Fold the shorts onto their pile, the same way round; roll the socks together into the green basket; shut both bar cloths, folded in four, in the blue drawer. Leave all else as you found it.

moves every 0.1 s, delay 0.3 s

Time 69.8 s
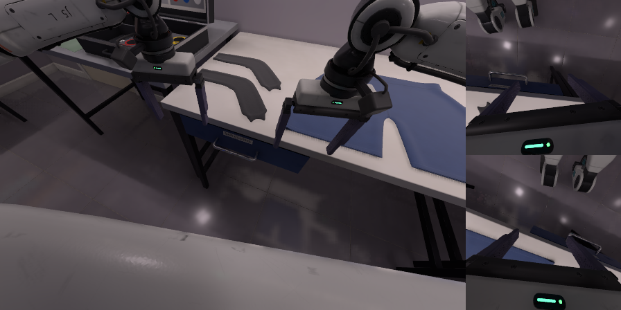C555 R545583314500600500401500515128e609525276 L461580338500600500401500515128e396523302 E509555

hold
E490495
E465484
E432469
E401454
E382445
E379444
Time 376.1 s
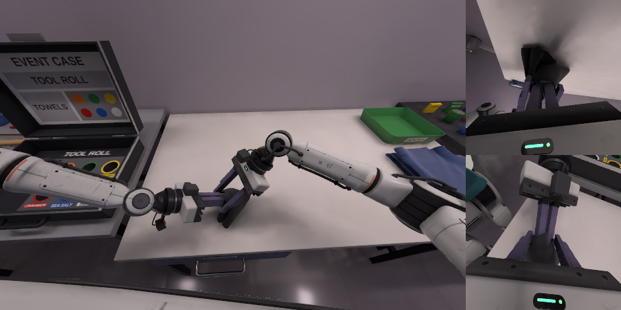C548 R487619308440577478466500594059e591571282 L498621311581551530449536578008e385540287 E505548

L496497499
L497498498
L497498498
L496498498
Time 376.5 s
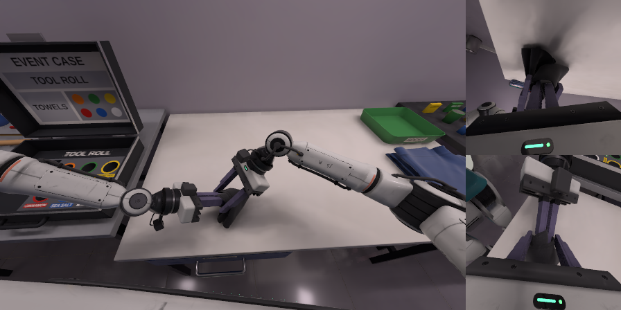C548 R487619308440577478466500594059e591571282 L496620311581551530449536578008e383539286 E505548

L496497499
L498498499
hold
hold
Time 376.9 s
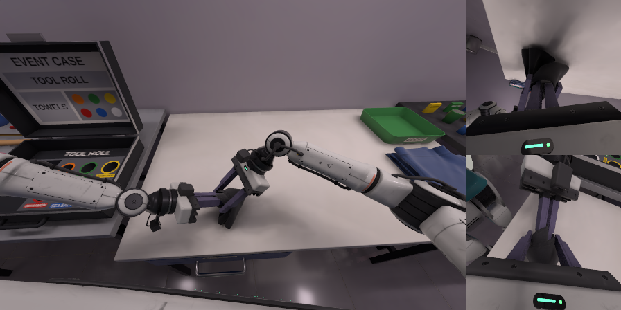C548 R487619308440577478466500594059e591571282 L495619310581551530449536578008e382538284 E505548

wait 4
R500500500500500500540
R500500500500500500540
R500500500500500500540
R500500500500500500540
R500500500500500500522
hold
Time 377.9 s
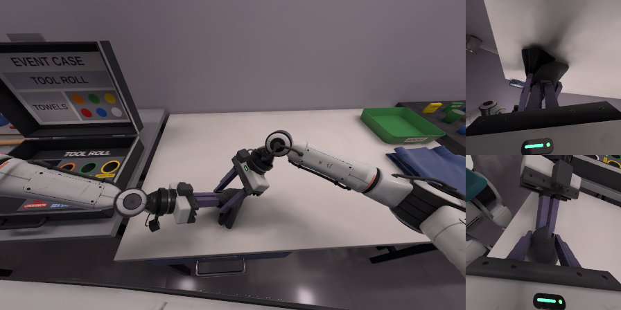C548 R487619308440577478466500594061e591571282 L495619310581551530449536578008e381538284 E505548

hold
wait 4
R502502501
R503503501
R504504501
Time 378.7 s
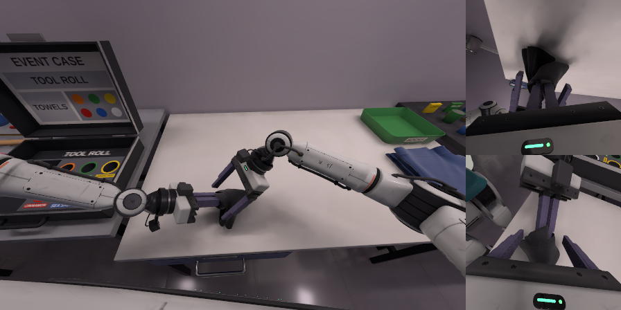C548 R487619308440577478466500594105e591571282 L495619310581551530449536578008e381538284 E505548

R504504502
R504504502
R504503501
R504503501
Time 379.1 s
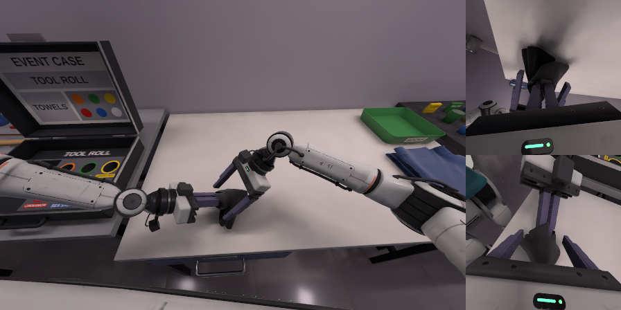C548 R489621308440577478466500594105e592571281 L495619310581551530449536578008e381538284 E505548

R504504502
R504504502
R504504501
R504504501
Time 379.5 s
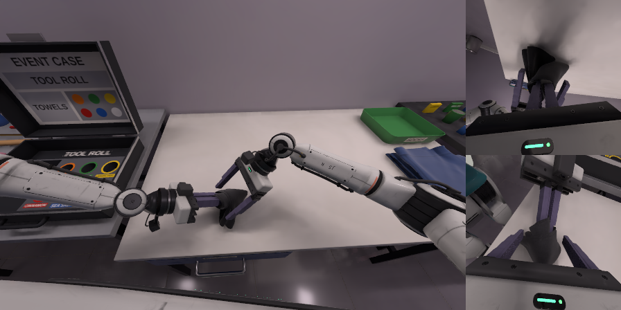C548 R491622309440577478466500594105e593572280 L495619310581551530449536578008e381538284 E505548

R504504502
R504504502
R504504501
R503503501
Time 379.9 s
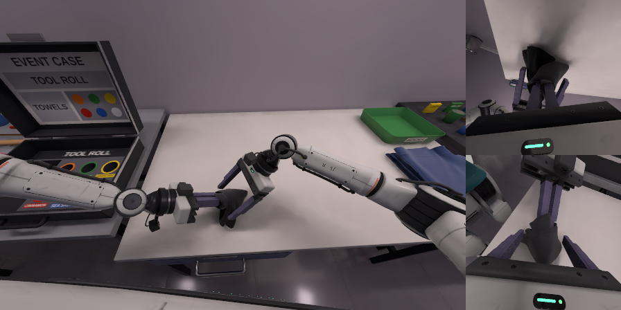C548 R493624310440577478466500594105e594572280 L495619310581551530449536578008e381538284 E505548

R503503501
R503503501
R502502501
hold
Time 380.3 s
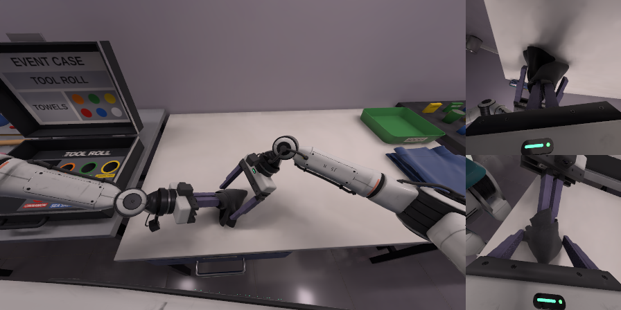C548 R494625310440577478466500594105e594573279 L495619310581551530449536578008e381538284 E505548

hold
R500500500500500500490
R500500500500500500490
R500500500500500500490
hold
R500500500500500500490
R500500500500500500490
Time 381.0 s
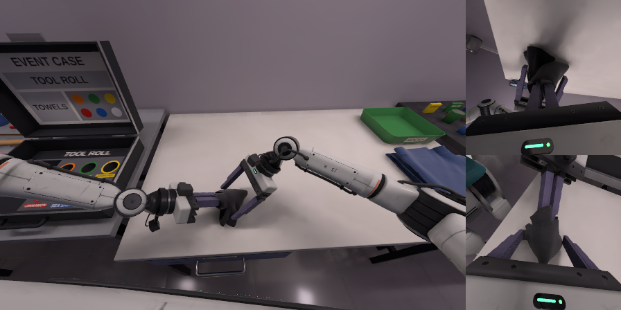C548 R495626310440577478466500594105e594573279 L495619310581551530449536578008e381538284 E505548

R500500500500500500490
R500500500500500500490
R500500500500500500490
R500500500500500500490
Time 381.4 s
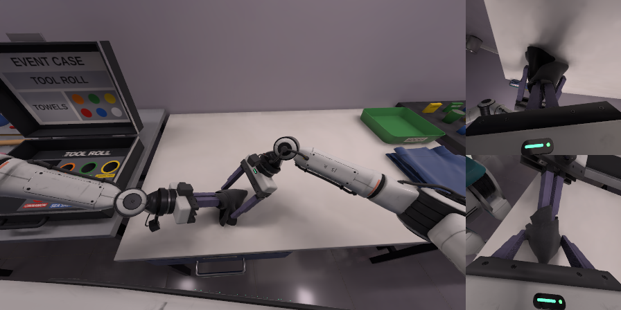C548 R495626310440577478466500594095e594573279 L495619310581551530449536578008e381538284 E505548

R500500500500500500490
R500500500500500500490
R500500500500500500490
R500500500500500500490
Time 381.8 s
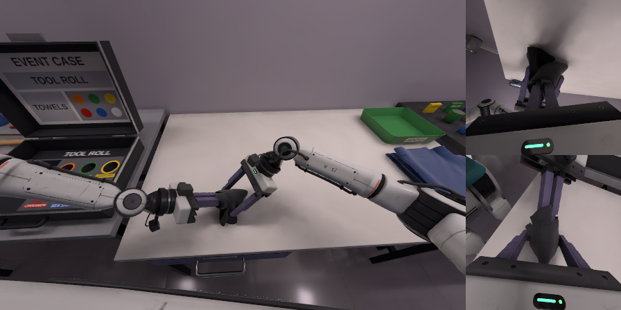C548 R495626310440577478466500594074e594573279 L495619310581551530449536578008e381538284 E505548

R500500500500500500490
hold
hold
hold
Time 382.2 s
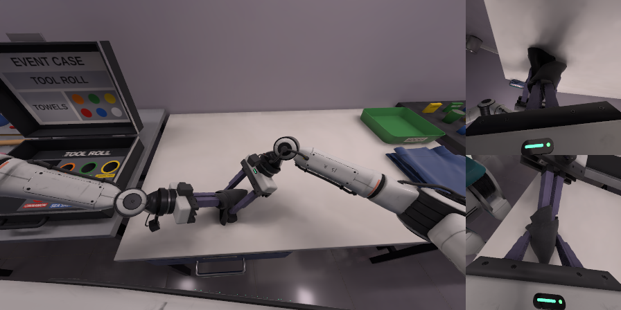C548 R495626310440577478466500594064e594573279 L495619310581551530449536578008e381538284 E505548

hold
hold
R500500500500500500497
hold
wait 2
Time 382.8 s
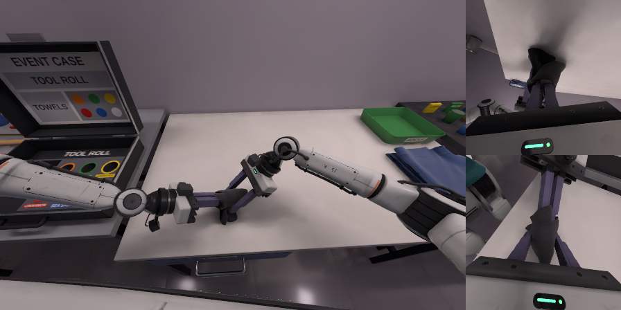C548 R495626310440577478466500594053e594573279 L495619310581551530449536578008e381538284 E505548

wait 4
R500499500500500500497
hold
hold
hold
R500500500500500500497
hold
R499500501500500501497
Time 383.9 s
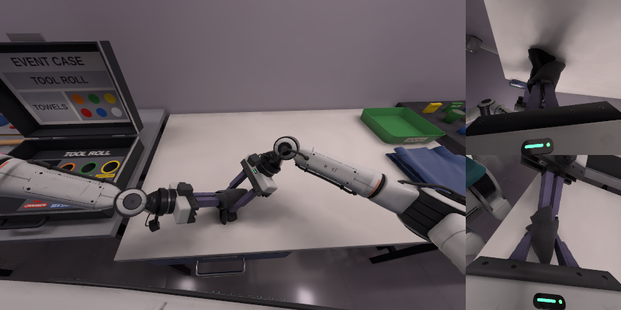C548 R495626310440577478466500594050e595573279 L495619310581551530449536578008e381538284 E505548

hold
R500500501500500500497
hold
R499500501501501500497
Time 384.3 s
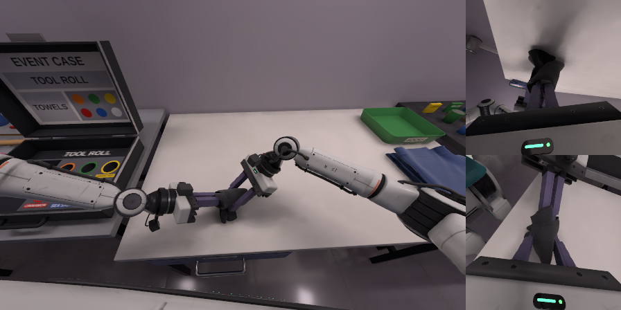C548 R495626310440577478465500594045e595573279 L495619310581551530449536578008e381538284 E505548

hold
R499499500500500500497
hold
R499499501500500500497
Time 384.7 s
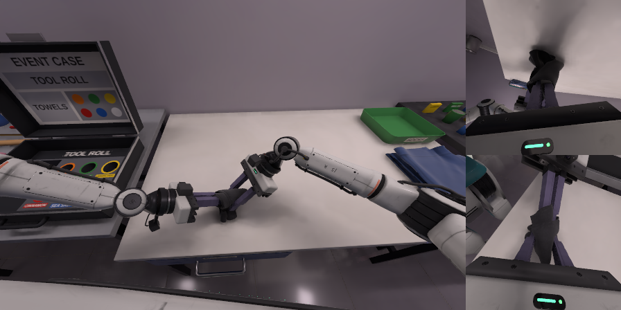C548 R495626310440577478466499594040e595573279 L494619310581551530448536578007e381538284 E505548

hold
R499499501500501501497 L501500499
hold
R498499501500501500497
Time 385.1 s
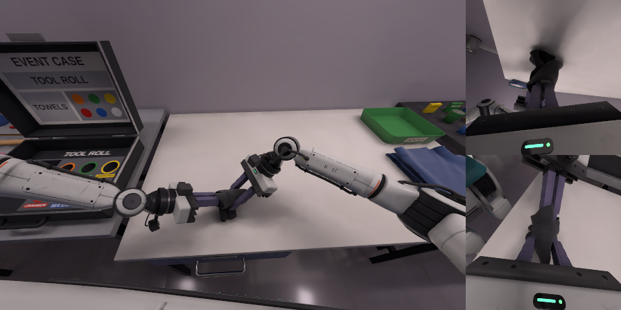C548 R495626310440577478465500594035e595573279 L494619310581551530448535578007e381538284 E505548

R498499501500500500500
R498499500500500500497
hold
R498498501500500501497
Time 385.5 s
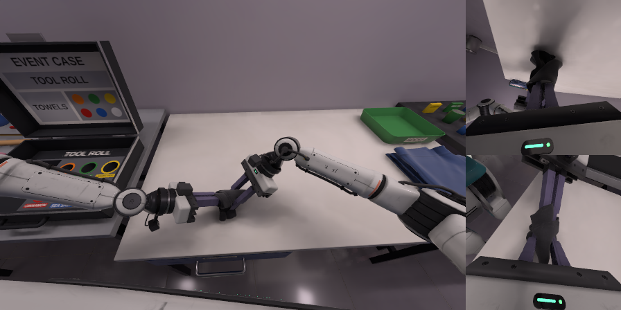C548 R495626310440577478466500594031e595573279 L494619310581551530449535578007e381538283 E505548

hold
R498499500500501501497
hold
R498498500500500500497
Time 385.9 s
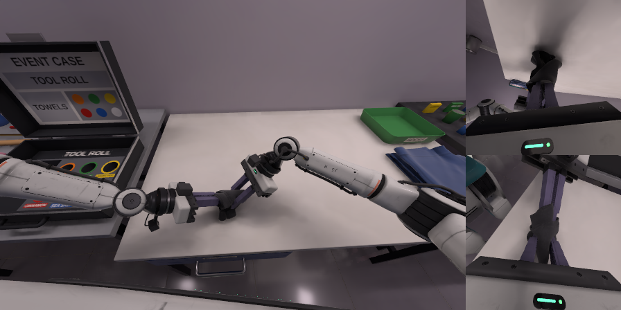C548 R495626310440577478465500594027e595573279 L494619310581551530449536578007e381538283 E505548

R498498500500500500500
R498499500500500501497
hold
R498498500500501500497
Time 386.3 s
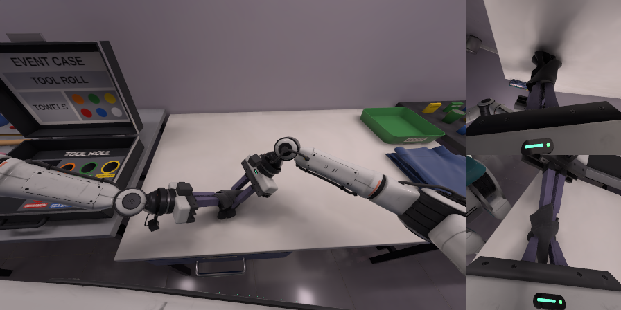C548 R495626310440577478465500594023e595573279 L494619310581551530449536578007e381538283 E505548

hold
hold
R498498500500500501500
hold
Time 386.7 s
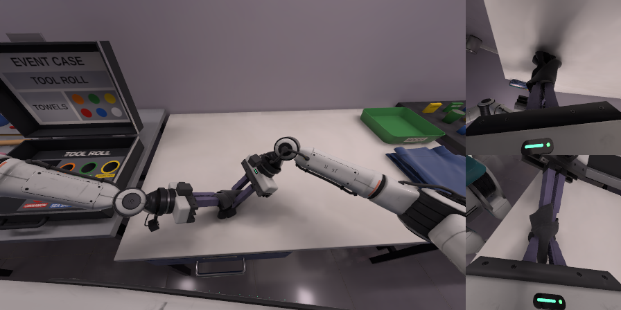C548 R495626310440577478466500594021e595573279 L494619310581551530449536578007e381538283 E505548

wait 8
L499500499
L498499498
R498499500500500500497 L497498498
L496498498
L496498498
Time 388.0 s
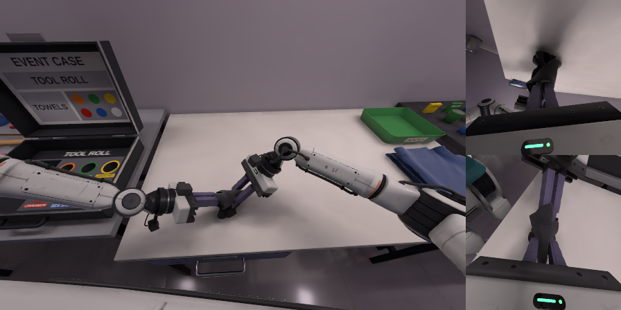C548 R495626310440577478466500594020e595573279 L494619310581551530449536578008e381538283 E505548

R500500500500500500497 L496497498
L495497498
R501500501500500500497 L495497497
L495497498
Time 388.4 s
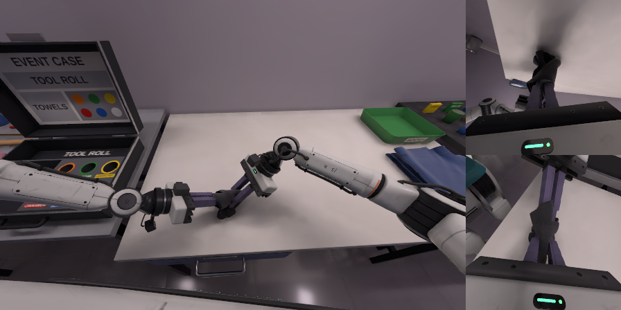C548 R495626310440577478465500594018e594573279 L492618309581551530449536578008e379537281 E505548

R500500500500500500497 L496497499
L496497499
L495496499
L495496498
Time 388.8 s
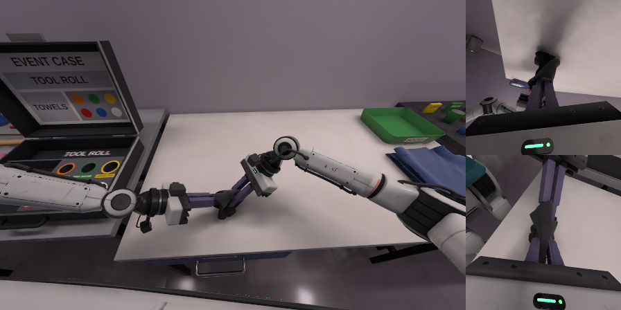C548 R495626310440577478465500594014e594573279 L490616308581551530449536578008e376536278 E505548

L495497498
L495498499
L495497499
L496497498
